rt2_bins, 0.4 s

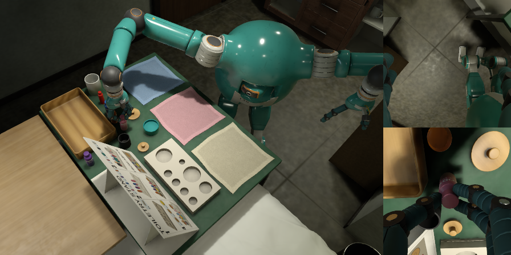R 353 -561 93, 0 0 -100, -76 65 0, 11, tips 0 -13 145, 12 15 146, -12 15 146. L 331 301 223, 0 0 -100, 0 -100 0, 126, tips 0 75 145, 12 -74 147, -12 -74 147. Base. Camera 1049 -225 1057, -58 -3 -81, -13 99 5

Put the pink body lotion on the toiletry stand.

0 131 132 165 128 128 128 255 128 128 128 128 128 128 128 128 128 128 128 128 128 128 128 0 128 128 128 128 128 128 128 128 128 128 128 128
